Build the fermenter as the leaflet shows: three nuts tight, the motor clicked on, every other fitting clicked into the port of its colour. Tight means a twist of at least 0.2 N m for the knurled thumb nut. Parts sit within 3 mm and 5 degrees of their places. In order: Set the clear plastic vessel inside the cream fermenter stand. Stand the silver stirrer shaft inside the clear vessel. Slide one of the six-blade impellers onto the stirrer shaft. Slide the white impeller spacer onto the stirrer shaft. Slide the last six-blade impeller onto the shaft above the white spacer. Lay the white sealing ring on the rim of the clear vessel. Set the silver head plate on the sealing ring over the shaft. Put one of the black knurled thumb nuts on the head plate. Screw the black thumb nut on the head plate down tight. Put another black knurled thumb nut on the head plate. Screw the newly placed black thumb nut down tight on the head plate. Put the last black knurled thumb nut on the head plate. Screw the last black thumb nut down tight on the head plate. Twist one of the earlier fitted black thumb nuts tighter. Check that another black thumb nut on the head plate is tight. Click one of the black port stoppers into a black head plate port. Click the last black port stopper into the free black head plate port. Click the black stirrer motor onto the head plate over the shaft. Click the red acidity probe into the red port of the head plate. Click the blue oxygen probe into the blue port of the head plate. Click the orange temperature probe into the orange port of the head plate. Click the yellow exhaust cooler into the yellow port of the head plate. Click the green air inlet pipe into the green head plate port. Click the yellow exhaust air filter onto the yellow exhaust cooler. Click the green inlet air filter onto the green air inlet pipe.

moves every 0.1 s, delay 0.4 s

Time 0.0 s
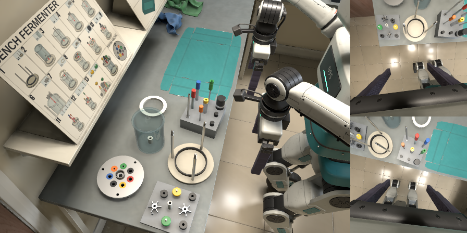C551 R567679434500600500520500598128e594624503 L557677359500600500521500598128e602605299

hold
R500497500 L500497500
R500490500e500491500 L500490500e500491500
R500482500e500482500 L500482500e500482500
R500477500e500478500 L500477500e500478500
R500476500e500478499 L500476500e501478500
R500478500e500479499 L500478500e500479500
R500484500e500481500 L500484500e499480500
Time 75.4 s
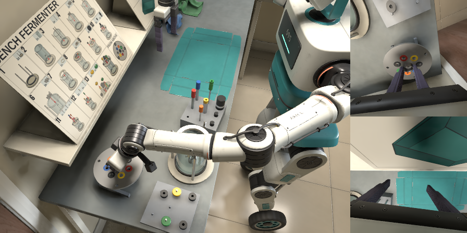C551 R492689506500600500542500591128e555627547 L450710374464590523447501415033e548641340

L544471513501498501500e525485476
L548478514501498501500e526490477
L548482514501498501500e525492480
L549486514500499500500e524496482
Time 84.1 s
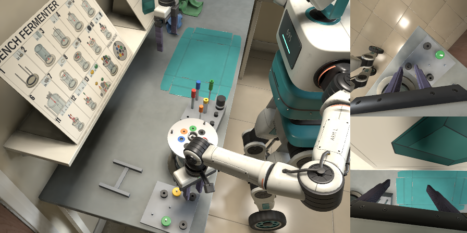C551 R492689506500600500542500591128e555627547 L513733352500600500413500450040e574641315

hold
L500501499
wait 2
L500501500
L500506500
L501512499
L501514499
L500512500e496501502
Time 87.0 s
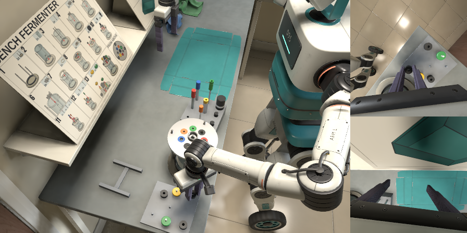C551 R492689506500600500542500591128e555627547 L514731352499600500413499450026e575639314

L494452512500472499500e493481506
L492455517500471500500
L489461524500470500500
L485468531500470500500
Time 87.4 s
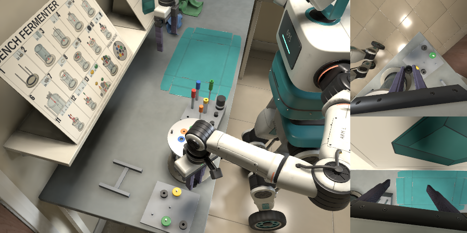C551 R492689506500600500542500591128e555627547 L513709353499600500426499432026e577633314

L482479538500471500500
L481490543500471500500
L481501545501471500500e472488530
L481508543501473500500e473492531
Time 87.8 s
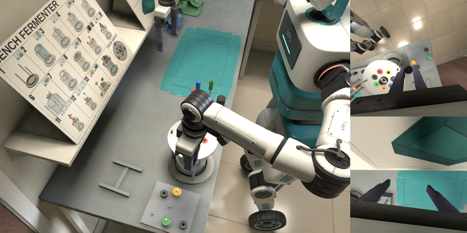C551 R492689506500600500542500591128e555627547 L509691362499600500463500407026e569626320

L484510538500480501500
L487510531500488501500
L492509519501494501500
L497508509
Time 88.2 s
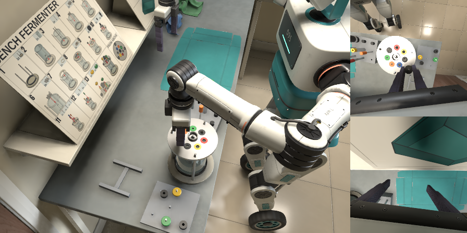C551 R492689506500600500542500591128e555627547 L501687381500600500506500400026e556621333

L500505503
L500502500500500500500
hold
L500500500
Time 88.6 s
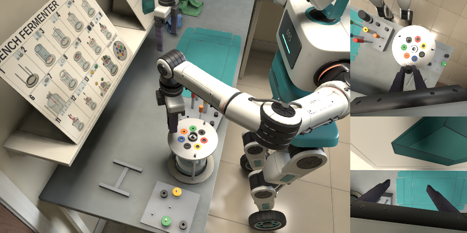C551 R492689506500600500542500591128e555627547 L496692392500600500522500403026e551622340

hold
hold
hold
L501502500
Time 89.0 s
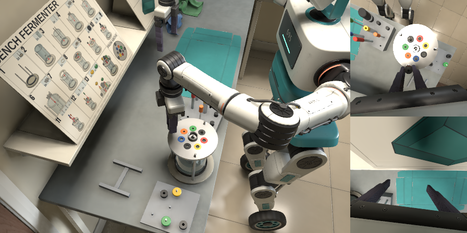C551 R492689506500600500542500591128e555627547 L496693393500600500522500403026e550622340

L501504500
L501505500
L500506500
L500507500
L500507500
L500504500
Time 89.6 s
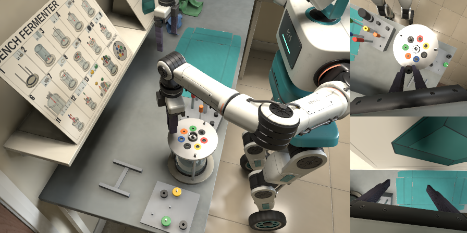C551 R492689506500600500542500591128e555627547 L497694393500600500522500403026e550623340

hold
hold
L500501500
L500502500500503500500
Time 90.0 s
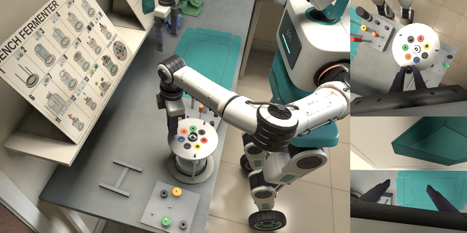C551 R492689506500600500542500591128e555627547 L497696393500600500522500403026e550624340

L500502500499522500500
L500500500499542500500
L500500500500550500500
L500500501500551500500
L500500501500552500500e500501500
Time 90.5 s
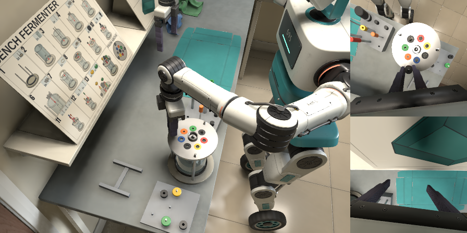C551 R492689506500600500542500591128e555627547 L497697393500600500516500401026e550624340

L500500501500552500500
L500500501499552500500
L500500501500552500500
L500500501500552500500
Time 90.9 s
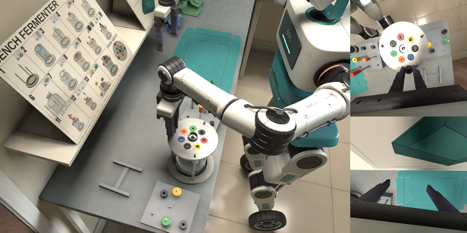C551 R492689506500600500542500591128e555627547 L497697393500600500445500417026e550626340

L500500501500553500500
L500500501500553500500e500501500
L500500501500552500500
L500500501500552500500
